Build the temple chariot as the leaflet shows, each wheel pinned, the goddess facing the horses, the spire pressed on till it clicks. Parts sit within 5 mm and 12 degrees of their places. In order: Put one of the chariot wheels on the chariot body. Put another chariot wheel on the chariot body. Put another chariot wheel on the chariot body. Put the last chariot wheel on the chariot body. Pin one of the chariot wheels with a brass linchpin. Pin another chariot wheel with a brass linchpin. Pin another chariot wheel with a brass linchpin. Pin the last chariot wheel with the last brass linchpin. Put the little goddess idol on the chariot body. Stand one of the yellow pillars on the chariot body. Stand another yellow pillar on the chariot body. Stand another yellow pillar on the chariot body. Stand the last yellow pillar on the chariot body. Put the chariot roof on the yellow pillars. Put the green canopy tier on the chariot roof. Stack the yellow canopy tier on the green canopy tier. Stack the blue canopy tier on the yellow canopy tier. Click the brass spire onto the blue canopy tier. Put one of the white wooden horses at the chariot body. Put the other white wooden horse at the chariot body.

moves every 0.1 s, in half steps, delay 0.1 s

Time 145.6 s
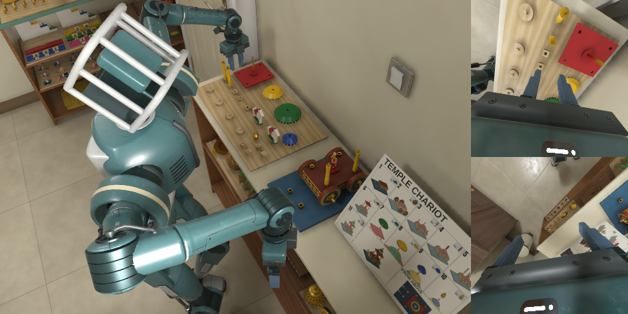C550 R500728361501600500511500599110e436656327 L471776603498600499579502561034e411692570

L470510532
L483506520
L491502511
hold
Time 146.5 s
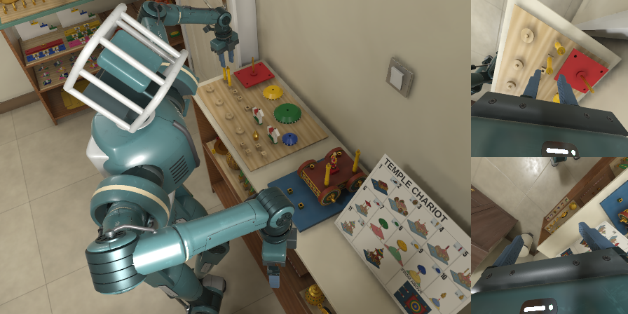C550 R500728361501600500511500599110e436656327 L463780611498600500576502565034e410693570

L501542502
L500534500
L500524500
L502516499
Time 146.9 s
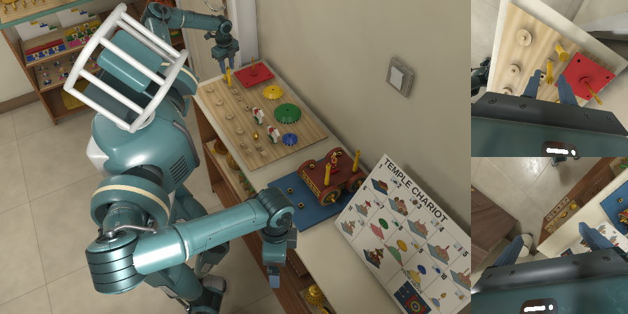C550 R500728361501600500511500599110e436656327 L462788611497600500576502565034e412695571

L500512500500498500500
L500506500
hold
hold
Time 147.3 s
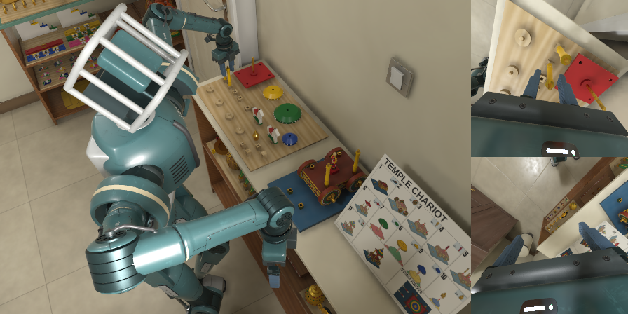C550 R500728361501600500511500599110e436656327 L463791611497600500576502565034e414696571

L500500500500500500474
hold
hold
hold
hold
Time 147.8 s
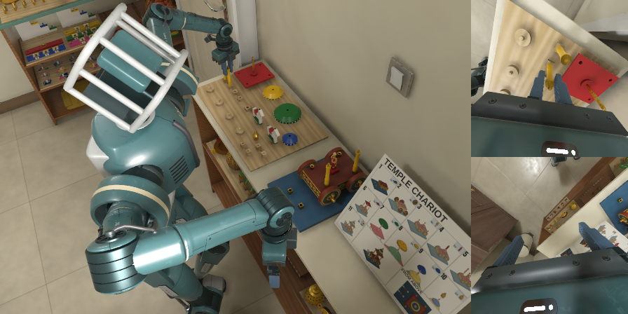C550 R500728361501600500511500599110e436656327 L463791611497600500576502565020e414696571

hold
hold
hold
L500482500
L501466498
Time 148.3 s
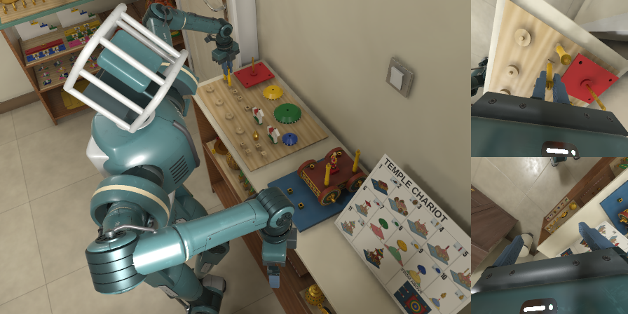C550 R500728361501600500511500599110e436656327 L463790611497600500576502565014e414696571

L504466493
L513476482501502502500
L532482460498506501500
L552482435494512500500
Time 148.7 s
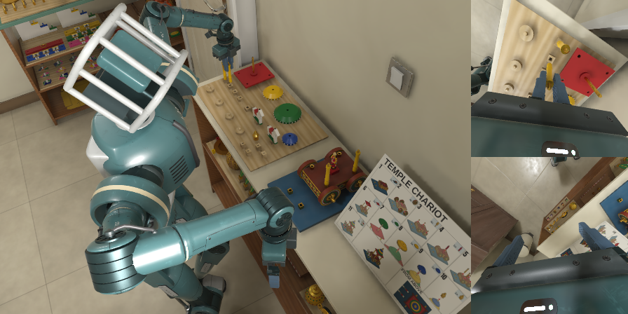C550 R500728361501600500511500599110e436656327 L465784608497600500576502565014e411693571

L565480415490522501500
L574480402488528501500
L578480396487532499500
L577480399487532499500
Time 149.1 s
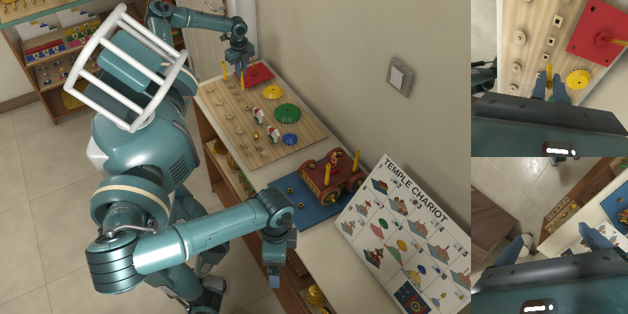C550 R500728361501600500511500599110e436656327 L480779590496600494586507550014e415694571

L579480398489532499500
L579480398491534498500
L578480396494534500500
L577480399494534500500
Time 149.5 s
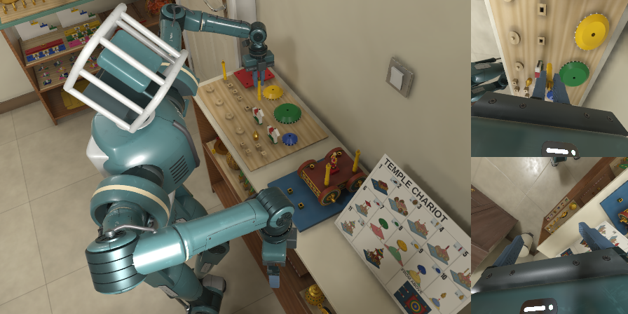C550 R500728361501600500511500599110e436656327 L497775568494599488596509527014e426698573

L577482401495534497500
L576484403497534497500
L577484401499534496500
L579484400501534498500
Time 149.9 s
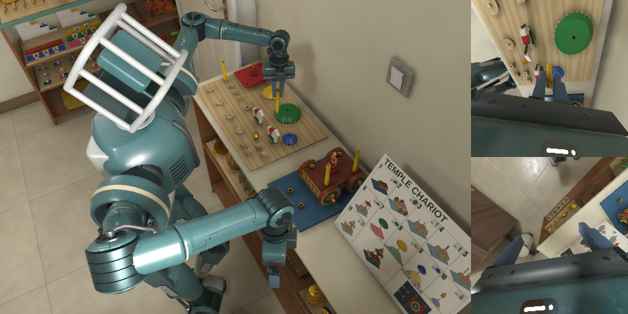C550 R500728361501600500511500599110e436656327 L514771546492599487600508501014e443707573

L580484402503532495500e605532461
L580484402503534495500e601520454
L577486405505534494500
L579488400507534494500
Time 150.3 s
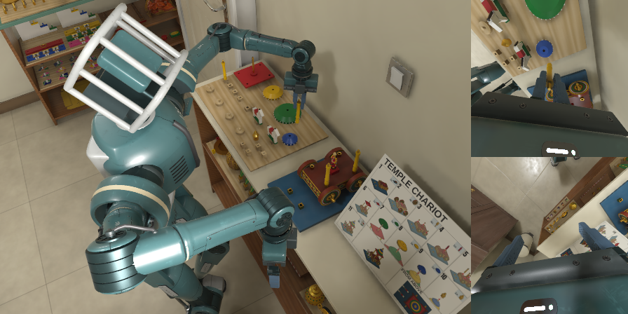C550 R500728361501600500511500599110e436656327 L531767525492599491597506475014e465714565

L582490401508532493500
L581492404508532491500
L575494408508530491500
L571496413508526491500
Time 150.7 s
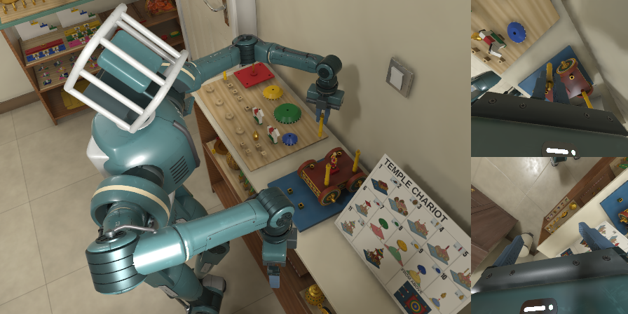C550 R500728361501600500511500599110e436656327 L549765504495600499588504453014e487717548

L557502431507516494500
L542506450503508497500
L525508470
L512504484
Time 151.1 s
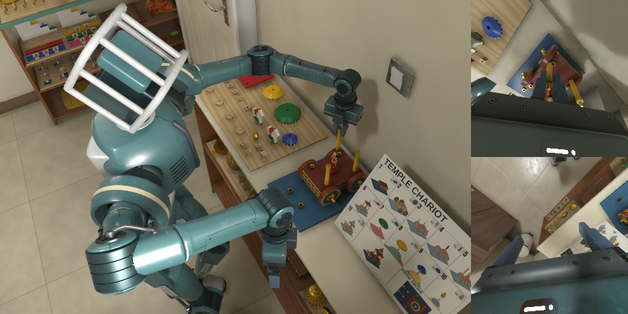C550 R500728361501600500511500599110e436656327 L560765490498600504582504444014e498717532

L507502494
hold
hold
hold
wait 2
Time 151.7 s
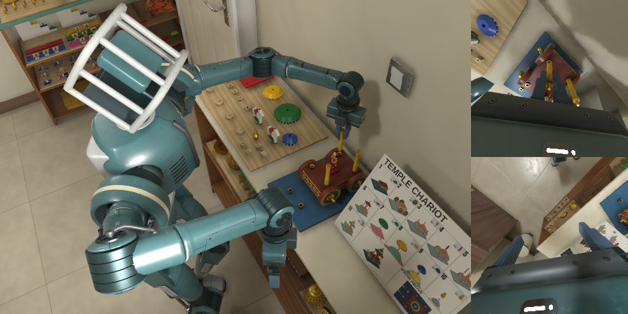C550 R500728361501600500511500599110e436656327 L561766489499600503583503444014e500717529

L498500501
hold
L499500502
hold
L500500500
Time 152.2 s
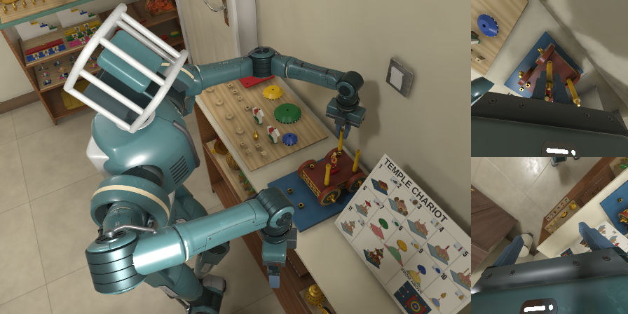C550 R500728361501600500511500599110e436656327 L561766489499600503583503444014e499717529

hold
L499504498
L499508498
L501510498499500498500
L502512499
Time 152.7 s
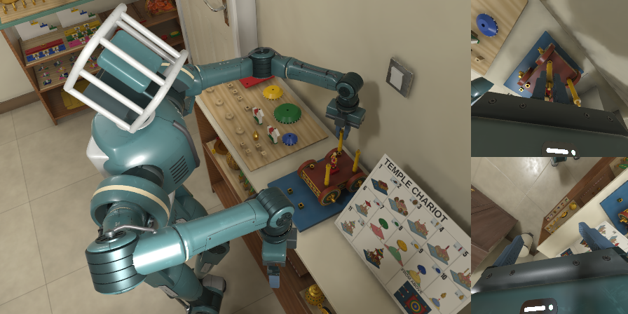C550 R500728361501600500511500599110e436656327 L561767489499600503583503444014e499717529

L501512502
L500510500
L500510500
L500510500
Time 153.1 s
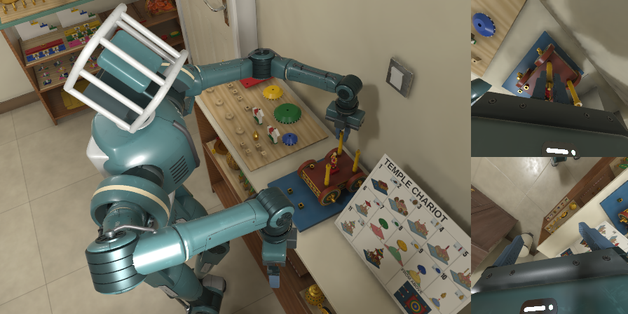C550 R500728361501600500511500599110e436656327 L561769489499600503583502444014e499718530

L500508500
L500508500
hold
hold
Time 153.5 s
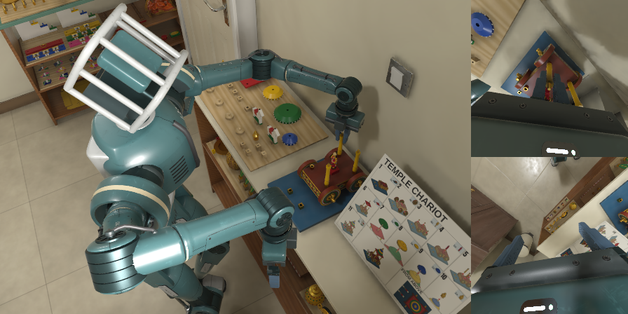C550 R500728361501600500511500599110e436656327 L561771489499600503583502444014e499719529

hold
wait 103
L500502500500500500515
hold
hold
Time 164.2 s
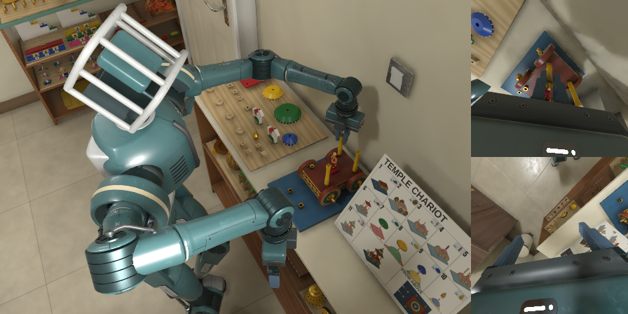C550 R500728361501600500511500599110e436656327 L561771489500600503583502444016e499719529

hold
L500496500
L500476500
L500454500e504474501
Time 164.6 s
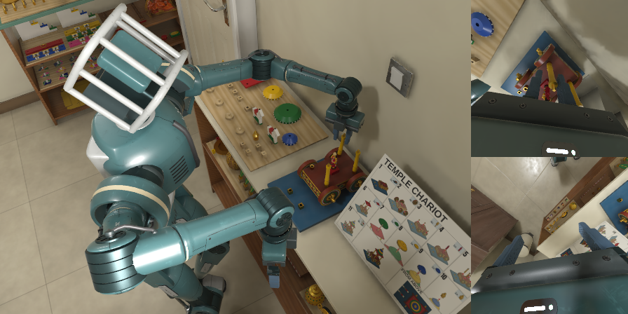C550 R500728361501600500511500599110e436656327 L561771489499600503583502444029e499719529

L499444498e502472501
L498450501e499476504
L489460513
L476468532
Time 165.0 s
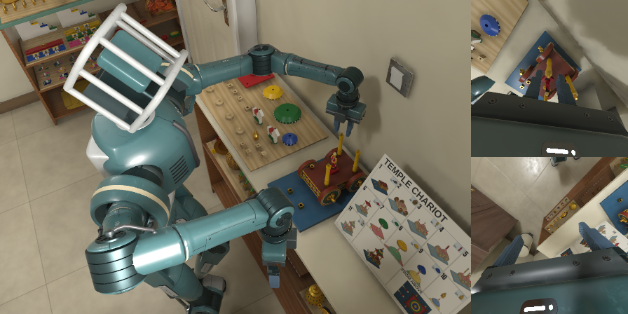C550 R500728361501600500511500599110e436656327 L561760489500600503583502444029e500714530

L455476559
L438484582
L428492596
L424498597500496500505
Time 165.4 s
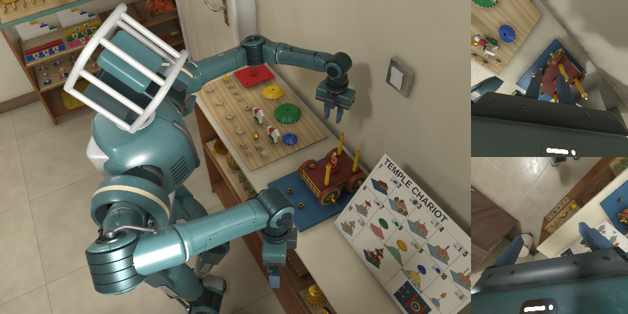C550 R500728361501600500511500599110e436656327 L552755500500600503583502444029e492713543

L423504599500484500500
L424508599500470500500
L423510599499460502500
L423510599499456502500
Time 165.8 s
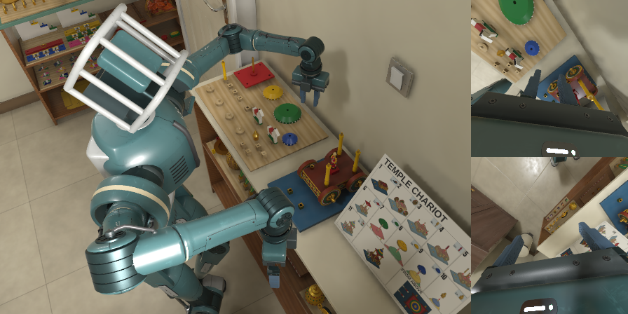C550 R500728361501600500511500599110e436656327 L536756522500600503589501454034e473712561

L424512599501456502500
L426514596501456502500
L426514596500456500500
L424516599500454500500
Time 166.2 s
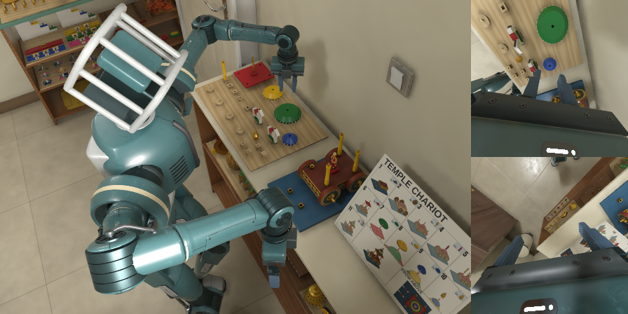C550 R500728361501600500511500599110e436656327 L519758543499600502599502485034e450708571

L426516596498456501500
L428516596499456502500e409474503
L426518598501456502500e422482497
L426520598500456500500
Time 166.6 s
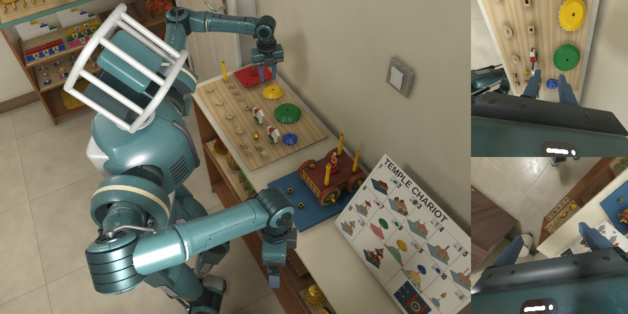C550 R500728361501600500511500599110e436656327 L502762564498600500598502520034e428702574

L426520598500456500500
L426522596500456500500
L426522598500458500500
L428524598500466500500
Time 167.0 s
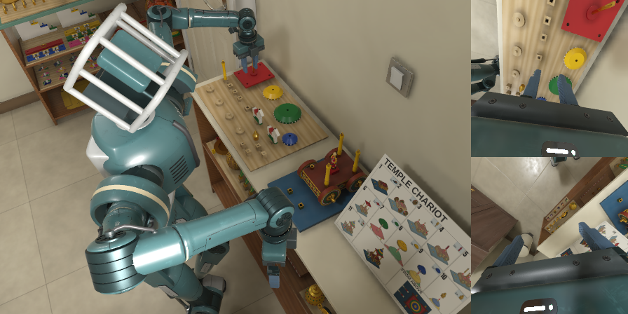C550 R500728361501600500511500599110e436656327 L486766585498600500586502551034e414697572

L426526598501480502500
L426528596e480510495
L434528588502498499500e489514499
L440528580
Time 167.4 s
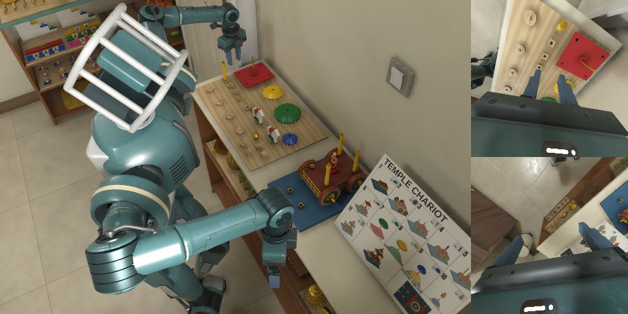C550 R500728361501600500511500599110e436656327 L469772606498600499576503565034e408697570

L453526561
L469522542
L482516524
L491508513
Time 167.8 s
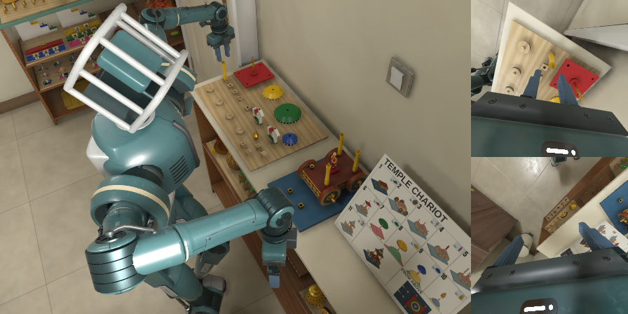C550 R500728361501600500511500599110e436656327 L459778620498600499576502565034e408699571

hold
hold
L500500500
hold
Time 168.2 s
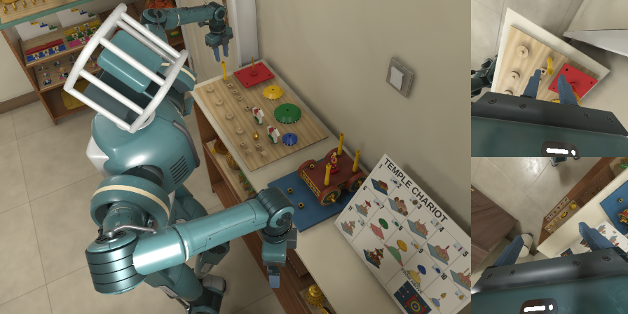C550 R500728361501600500511500599110e436656327 L458779622498600499576502565034e409700571

L500506500
L500524500
L501542502
L501548502
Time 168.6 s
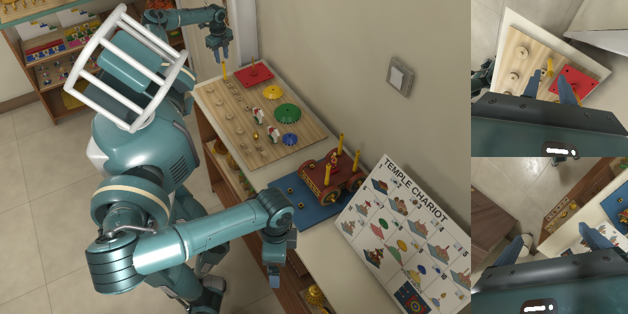C550 R500728361501600500511500599110e436656327 L457782622498600499576502565034e409700571

L500542500
L500528500
L500516500
L500508500
